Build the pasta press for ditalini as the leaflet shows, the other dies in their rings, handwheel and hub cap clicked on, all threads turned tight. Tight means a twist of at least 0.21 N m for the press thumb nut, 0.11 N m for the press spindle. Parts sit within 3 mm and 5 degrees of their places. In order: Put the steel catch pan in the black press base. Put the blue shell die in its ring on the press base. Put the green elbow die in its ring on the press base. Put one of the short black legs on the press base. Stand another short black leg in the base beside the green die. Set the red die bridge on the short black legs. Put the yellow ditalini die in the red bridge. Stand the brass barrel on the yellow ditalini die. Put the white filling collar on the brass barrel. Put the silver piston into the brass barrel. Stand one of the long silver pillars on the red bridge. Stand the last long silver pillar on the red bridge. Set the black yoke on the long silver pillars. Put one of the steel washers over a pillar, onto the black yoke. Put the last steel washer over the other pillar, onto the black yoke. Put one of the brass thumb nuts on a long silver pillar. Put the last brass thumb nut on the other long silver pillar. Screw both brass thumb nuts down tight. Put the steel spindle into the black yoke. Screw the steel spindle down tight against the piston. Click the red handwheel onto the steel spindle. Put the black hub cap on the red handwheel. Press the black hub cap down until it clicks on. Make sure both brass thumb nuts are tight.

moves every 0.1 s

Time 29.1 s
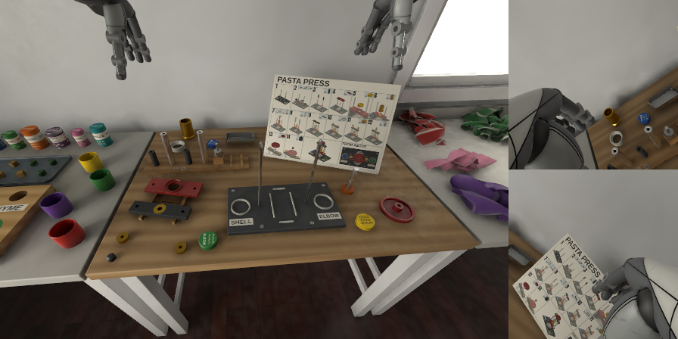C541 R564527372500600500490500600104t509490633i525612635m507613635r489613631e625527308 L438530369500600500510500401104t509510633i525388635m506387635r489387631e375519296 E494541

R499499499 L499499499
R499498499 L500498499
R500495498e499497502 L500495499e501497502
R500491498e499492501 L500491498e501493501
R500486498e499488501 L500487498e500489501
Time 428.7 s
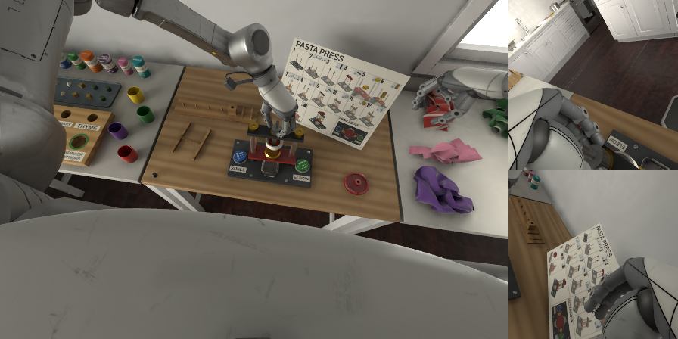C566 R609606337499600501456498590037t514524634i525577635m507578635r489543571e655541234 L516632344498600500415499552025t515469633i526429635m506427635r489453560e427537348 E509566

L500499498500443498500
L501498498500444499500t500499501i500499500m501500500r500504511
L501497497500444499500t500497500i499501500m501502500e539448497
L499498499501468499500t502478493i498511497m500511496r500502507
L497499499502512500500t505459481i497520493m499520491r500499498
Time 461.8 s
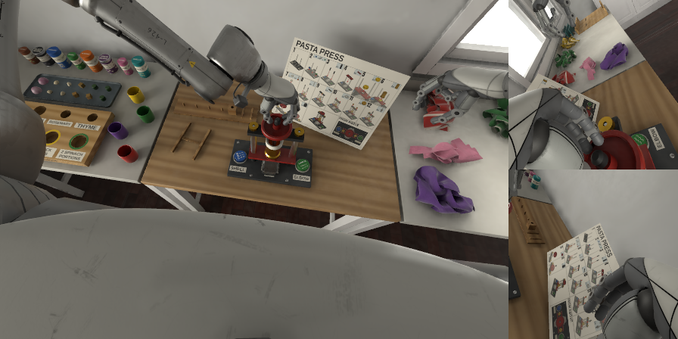C566 R609606337499600502456498590034t514526634i526576635m506576635r489543571e655543233 L516622345500600500401500490027t515471634i526427635m506428635r489456570e416525345 E509566

L500489498
L503487498
L506488499
L509493499
L511498499
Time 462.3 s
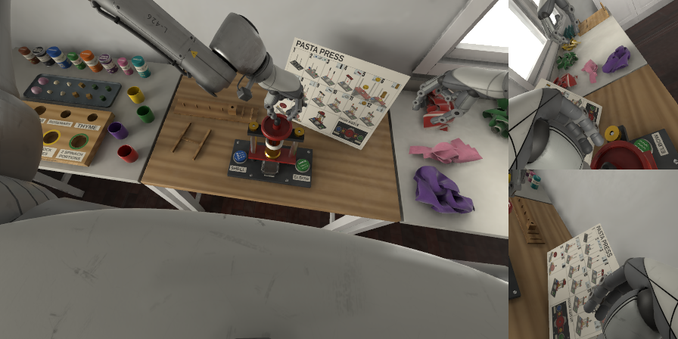C566 R609606338499600502456498590034t514526634i526576635m506576635r489543571e655543234 L519617345500600500401500490026t515471634i526428635m506428635r489457571e419520345 E509566

L508501499
L504501500
L500502499
L498504498
L498507498
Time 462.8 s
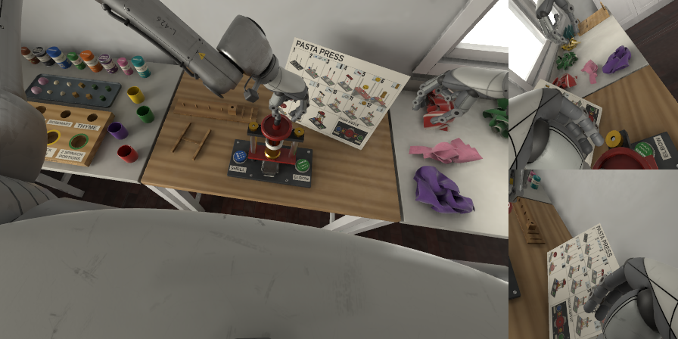C566 R609606337499600502456498590034t514526634i526576635m506576635r489543571e655543234 L522618345500600500401500490026t515471634i526428635m506428635r489457571e421522345 E509566

L499511499
L499515500t500501501
L499519500
L498519500
L498519500t500500502
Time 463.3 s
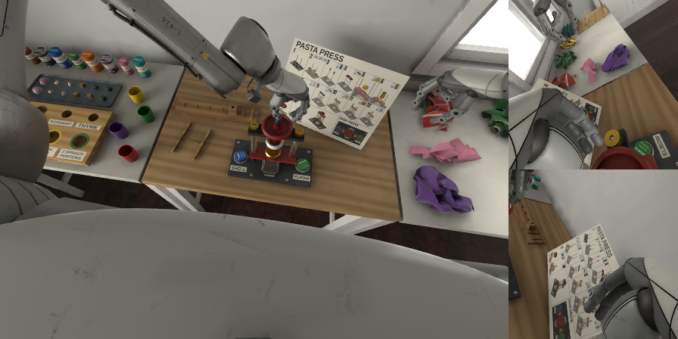C566 R610606338499600502456498590034t514526634i526576635m506576635r489543571e655544235 L523619346498600501401498490027t515471633i526428635m506428635r489457571e424522347 E509566

hold
hold
L497511500
L497504500
L496499500
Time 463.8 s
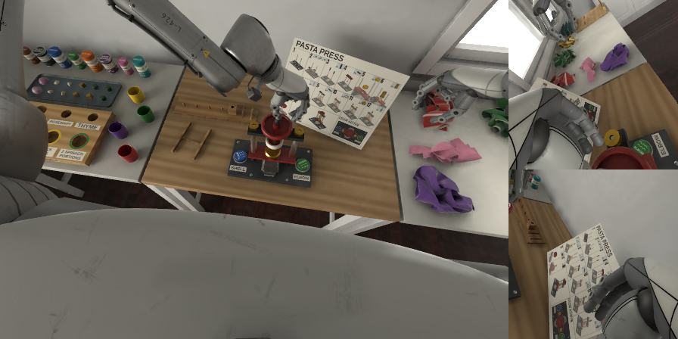C566 R610606338499600502456498590034t514526634i526576635m506576635r489543571e655544235 L522619345497600500401497490026t515470634i526428635m506428635r489457571e424520346 E509566

L493495499t500501501
L487496498
L483498497
L486504498t500500499
L493509499
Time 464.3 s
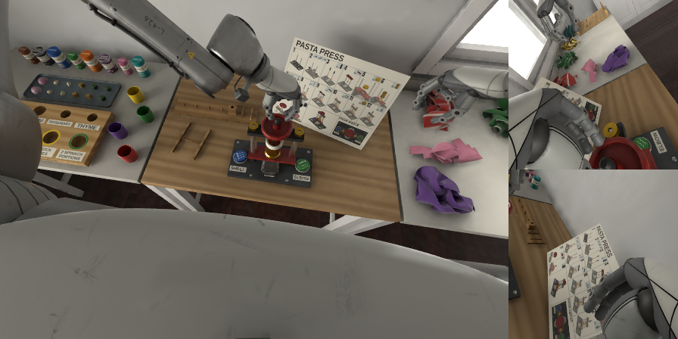C566 R609606337499600502456498590034t514526634i526576635m506576635r489543571e655543234 L517618345500600500401500489027t515471635i526428635m506428635r489457571e417522344 E509566

L498511500
L500510500
L499506499
hold
hold
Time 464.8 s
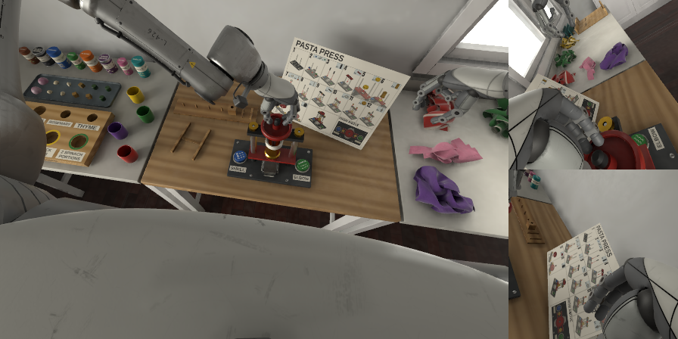C566 R609606337499600501456498590034t514526634i526576635m506576635r489543571e655543233 L516623344500600500401500490027t515471634i526428635m506428635r489457571e416526344 E509566

Lt500498500i500501500m501501500
Lt501495500i500504500m501504500
Lt501495500i500504500
Lt501495500i500504500m500504500
Lt501496500i500505500m500504500
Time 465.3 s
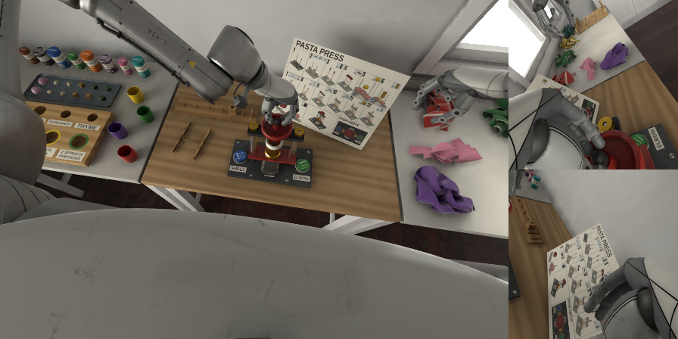C566 R609606338499600501456498590034t514526634i526576635m506576635r489543571e655543233 L516623344500600500401500490018t516466634i526432635m507432635r489457571e416526345 E509566

Lt501496500m500504500
Lt500501500i500505500m500504500
Lt500501500i500503500m500504500
Li499500500m500504501
L499500499t501495499i499503499m499501500
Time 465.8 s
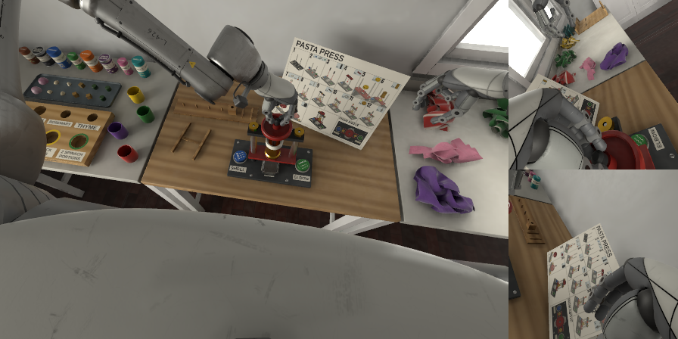C566 R609606337499600502456498590034t514526634i526576635m506576635r489543571e655543233 L516622344500600500401500490013t516466635i526436636m507437636r489457571e416526345 E509566

Lt502485495i499507497m499505497r500500498
Lt502477492i498511496m499508495r500500497
Lt501485495i499508497m500505497r500500497
Lt501484495i498509497m500505497r500500497
Lt501483495r500500497
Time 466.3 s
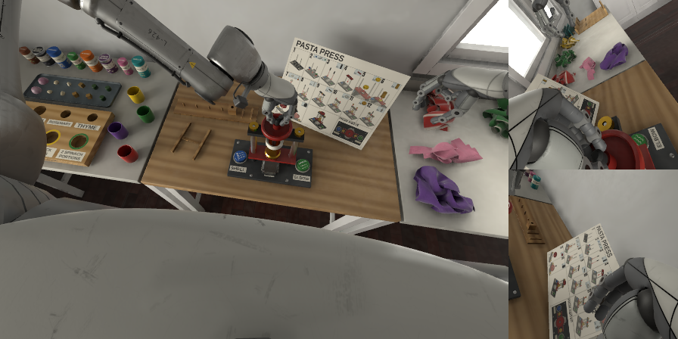C566 R609606337499600502456498590034t514526634i526576635m506576635r489543571e655543233 L516623344500600500401500489009t516463634i526437635m507439634r489457567e416526345 E509566

Lt501483495r500500497
Lt501483494r500499497
Lt501483494r500499497
L499498499t501483494r500499497
Lt500483495i498510497
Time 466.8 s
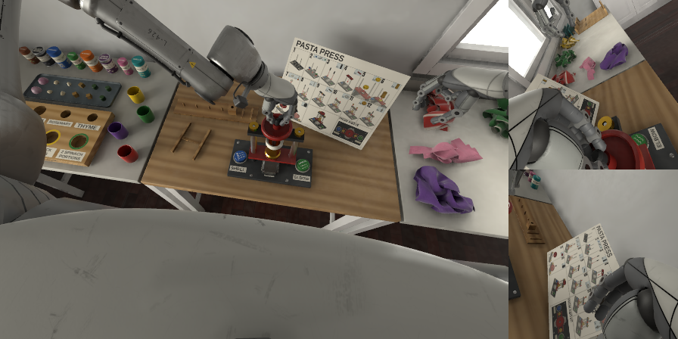C566 R609606337499600502456498590034t514526634i526576635m506576635r489543571e655543233 L516623344500600500401500490009t516463634i526437635m507438634r489455562e416526345 E509566

L499497499t500483495r500499498
Lt501481493i498511496m500507497
L499497499t500482493m500506498r500498499
Lt501480492i498512495m500507497
Lt501477491i498513495m499508496
Lt501476491
Lt501476490i497513495m499508496
L500498499t501476491
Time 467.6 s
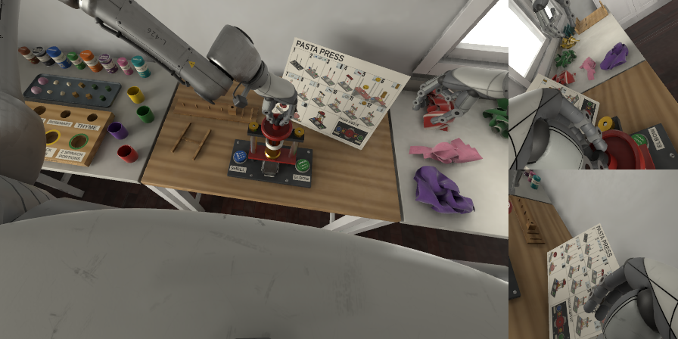C566 R609606337499600502456498590034t514526634i526576635m506576635r489543571e655543233 L516622344500600500401500489008t516463634i526437635m506440634r489453560e416526344 E509566

L500499499t500482493i497510496m500506497
Lt500494498i500503499m500502499
Lt500501500i501500500m500499500
L499499499i501499500
Lm500499500
Lt500499500i500498500m500498500
Lt500501499i500497500m500496500
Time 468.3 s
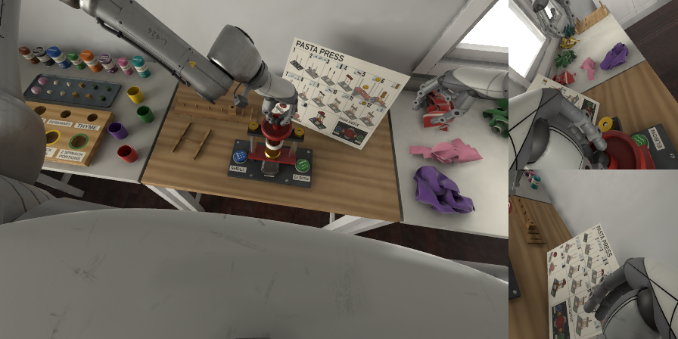C566 R609606337499600502456498590034t514526634i526576635m506576635r489543571e655543233 L517622345500600500401500490013t516466635i527435635m506437634r489453560e416526345 E509566

Lt499505499i500493500m500492500r500501503
Lt499508499i499493500m500492501r500501505
Lt499505500m500494501r500501506
Lm500497501r500501506
Lt500499501r500501505
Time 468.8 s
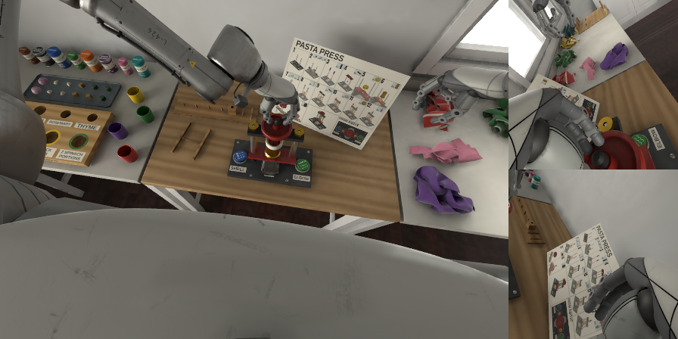C566 R609606338499600502456498590034t514526634i526576635m506576635r489543571e655543234 L516622345500600500401500490028t515472634i526428635m506428635r489455568e416526345 E509566

Lr500502504
Lm500499500
hold
hold
L498490498e503488499
L496481498e500478496
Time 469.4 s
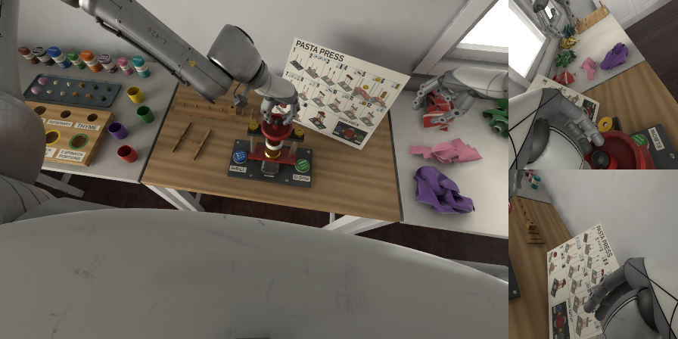C566 R609607337499600501456498590034t514526634i526576635m506576635r489543571e655543233 L516621344500600500401500489027t515471635i526428635m506427635r489457571e416524344 E509566

L484475494e489473491
L470474490e476470484
L460473489e468468478
L455475488e466467474
L452476491e469463470
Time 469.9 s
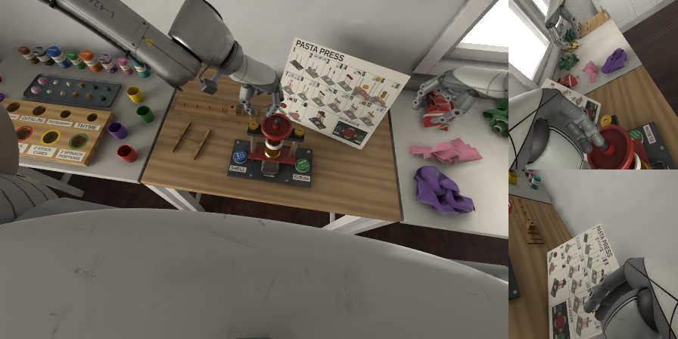C566 R609606337499600502456498590034t514526634i526576635m506576635r489543571e655543234 L501608341500600501401500489027t515471635i526428635m506427635r489457571e402510335 E509566

L453479494e473461467
L460483497e483465470
L469487499e492469477
L482493500e500480488
Le505490497
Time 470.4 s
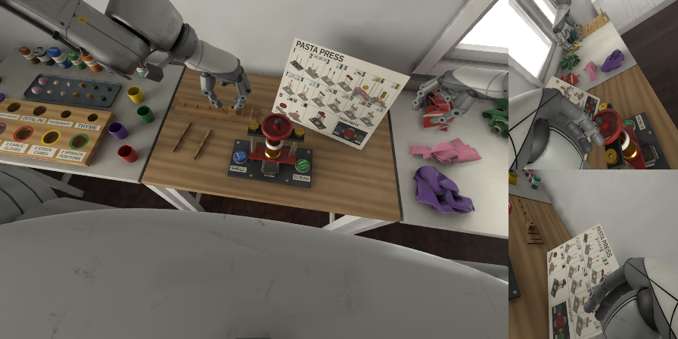C566 R610606338499600502456498590034t514526634i526576635m506576635r489543571e655544234 L483600340501600500401501489027t515471635i526428635m506427635r489457571e391495321 E509566

hold
L499500500500500500500
hold
hold
hold
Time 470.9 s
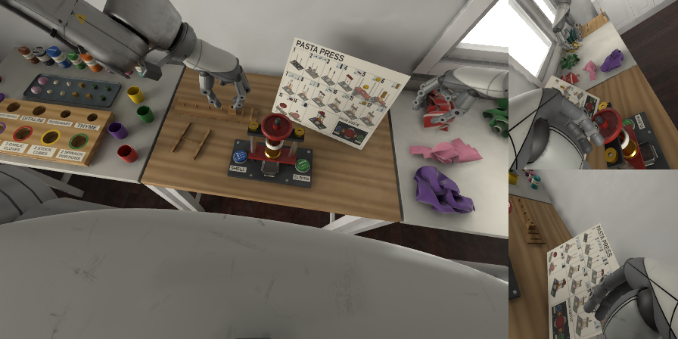C566 R610606338499600502456498590034t514526634i526576635m506576635r489543571e655543234 L483600340500600500401500489027t515471635i526428635m506427635r489457571e391494321 E509566

hold
hold
L499500498
hold
hold
hold
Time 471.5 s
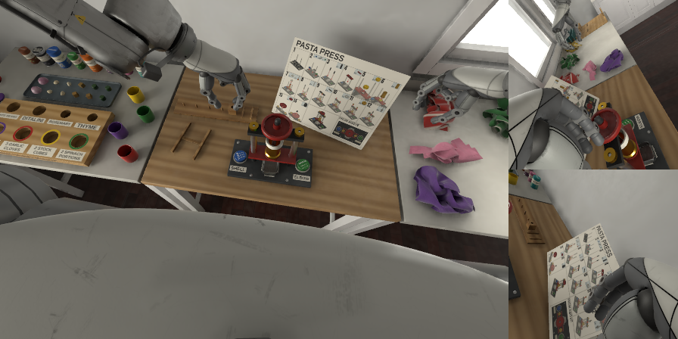C566 R610606338499600502456498590034t514526634i526576635m506576635r489543571e655543234 L483600340500600500401500489027t515471635i526428635m506427635r489457571e391495321 E509566

L501503500500498500500t500503500i500497500m500497500
L503507502500494500500t499505500i500495500m500495500
L507513505499489500500
L510518507499485499500
L511520508499482499500
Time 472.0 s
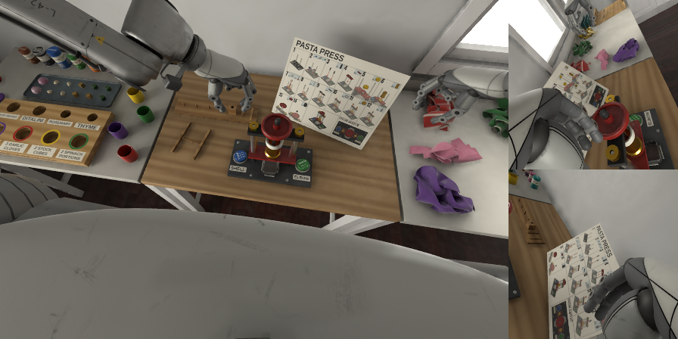C566 R610606338499600502456498590034t514526634i526576635m506576635r489543571e655543234 L487606342500600498404500472037t514476635i526423635m506422635r489457571e388508325 E509566

L511520508499480499500
L511519507500480499500e504540515
L510517505500480498500
L509516504500480498500
L507515504499481499500
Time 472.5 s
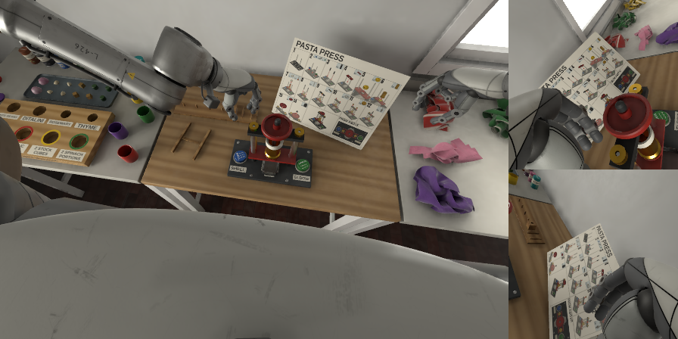C566 R609606338499600502456498590034t514526634i526576635m506576635r489543571e655544234 L492616346502600497421500439037t514476635i526423635m506422635r489457571e389529332 E509566

L506513503499481499500
L505511502500481499500
L505508501500481499500
L504506501500480499500e514517510
L504505500500480499500e517514510
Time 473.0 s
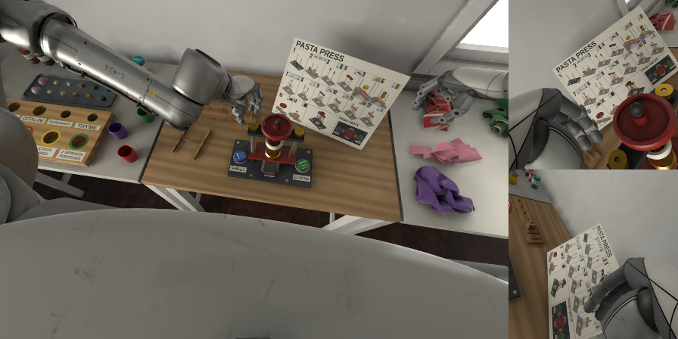C566 R610606338499600502456498590034t514526634i526576635m506576635r489543571e655543234 L496621348505600497448500415037t514476635i526423635m506422635r489457571e395541337 E509566

L504504500500481499500e518514510
L504503499500481499500e518514509
L503503499500481499500e517515508
L502503498500481499500
L501502497500481499500e519510508
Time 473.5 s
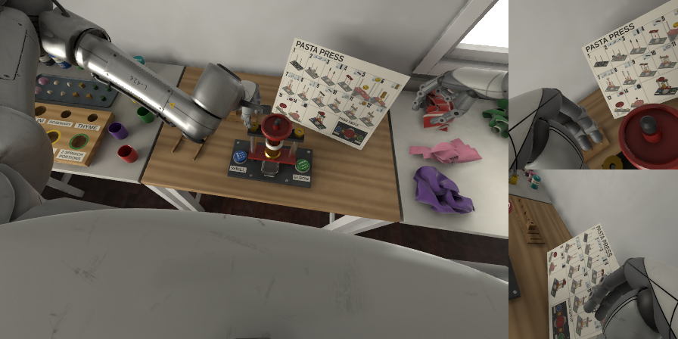C566 R609607338499600501456498590034t514526634i526576635m506576635r489543571e655544234 L498623348509600498481500402037t514476635i526423635m506422635r489457571e404549341 E509566

L502499497500482499500
L501499496500483499500
L500499496500487499500
L500499497500492500500
L499499498500496500500
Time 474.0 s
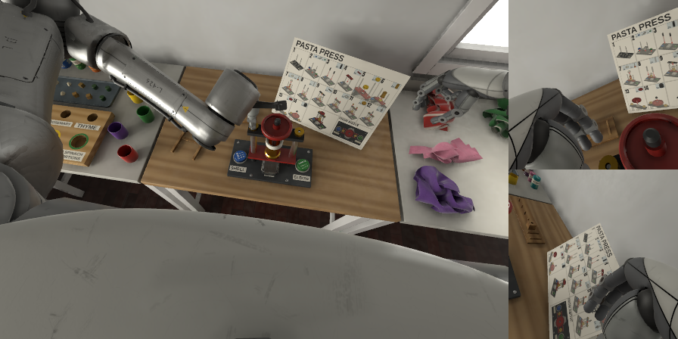C566 R609606338499600502456498590034t514526634i526576635m506576635r489543571e655543234 L499623346510599500505500400037t514476635i526423635m506422635r489457571e411553344 E509566

hold
hold
hold
L500507500
L501515500t500498500i500502500m500502500
L500519500
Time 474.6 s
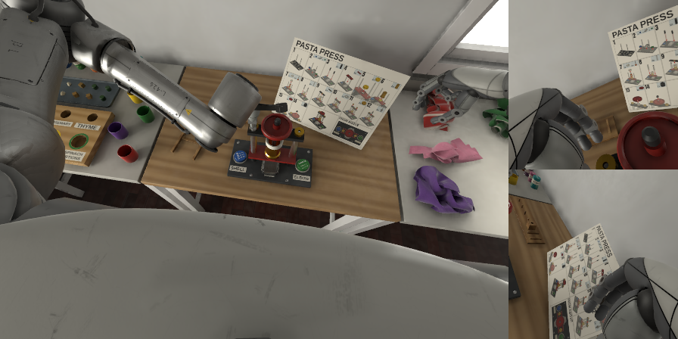C566 R609606338499600502456498590034t514526634i526576635m506576635r489543571e655543234 L499626347510599501506500400037t514476635i526423635m506423635r489457571e412555344 E509566

L499519499t501496500m500501500e502511499
L499514499t501493500i500504500m500503500
L498509499i500505500m500504500
L498504499t501495500i500505500m500504500
Lt500500499i500504500m500505500
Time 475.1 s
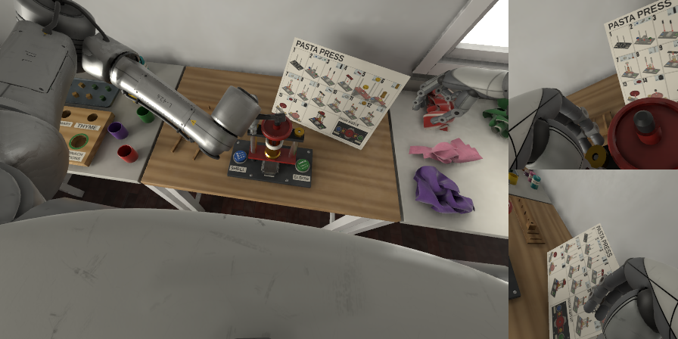C566 R609606338499600502456498590034t514526634i526576635m506576635r489543571e655543234 L499633347510599500505500400024t515469635i526429635m506428635r489457571e412560343 E509566

Lt500496499i499501500m500501500
Lt501488497i499505499m500504499r500500498
Lt502481494i499508497m500506497r500500497
Lt502479494i499509497m500508497r500500497
Lt502475491i498511496m500510496r500500497
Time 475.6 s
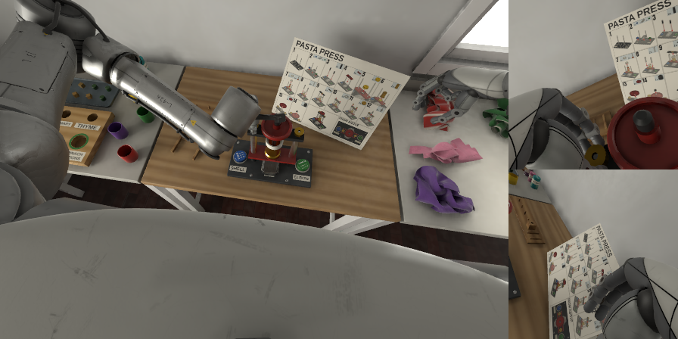C566 R609606338499600502456498590034t514526634i526576635m506576635r489543571e655543234 L499633347510599500505500400020t516467634i526431635m506430635r489457568e412560343 E509566

Lt504461482i497518493m499517492r500500497
L499499500500501500500t506453474i496523490m499522489r500500497
L499499500500505500500t506453474r500499497
L498499500501509500500t506453474i497524490m500523489r500499497
L498499500501511500500t506453474r500499497
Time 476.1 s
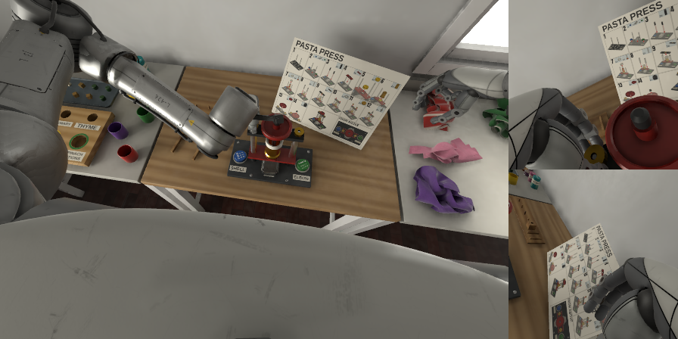C566 R609606338499600502456498590034t514526634i526576635m506576635r489543571e655544234 L499633347510599500499500400018t516465634i524432635m506430634r489456563e411559343 E509566

L498499500500511500500t506454474m499522489
L498499500500508500500t505456476i497522491m498521490r500499498
Lt505458478i497521492m499520491
Lt504460480i497520493m500519492r500498499
Lt504460481
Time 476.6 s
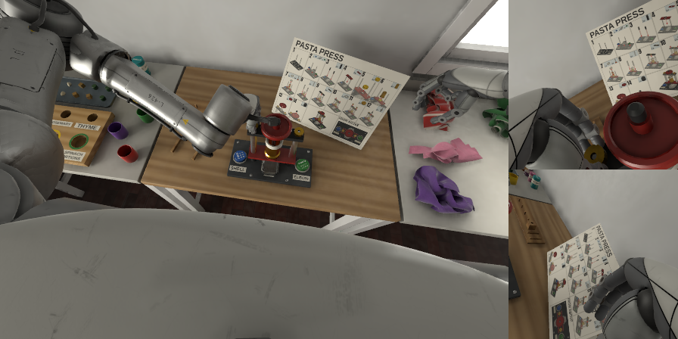C566 R609606338499600502456498590034t514526634i526576635m506576635r489543571e655544234 L499633347510599499489500401018t516465634i525432635m506430634r489454560e408558342 E509566

L498499500500502500500t504462482i498519493m500518492
L497499501500506500500t503463482m501517492
L497499501500510500500t503464483i498518493e491491498
L498499501500513500500t503464484m500516493
L497499501500513500500t502465484i497517494
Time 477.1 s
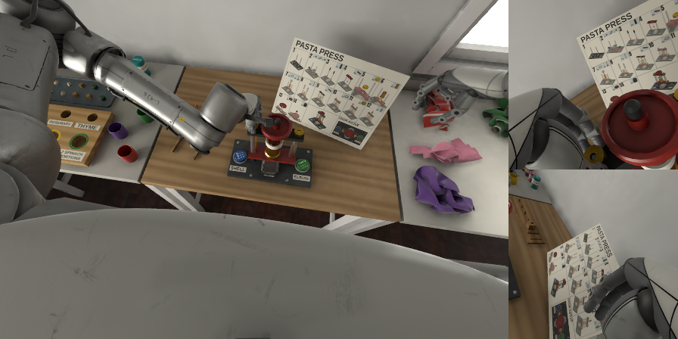C566 R609606338499600502456498590034t514526634i526576635m506576635r489543571e655544234 L500633347510599498478500402018t516465634i526433635m506430634r489453560e406556342 E509566

Lt502465484
Lt502466485i497514495
Lt502465484i497515494m500518492
L496499501500502500500t502465484
Lt502464483
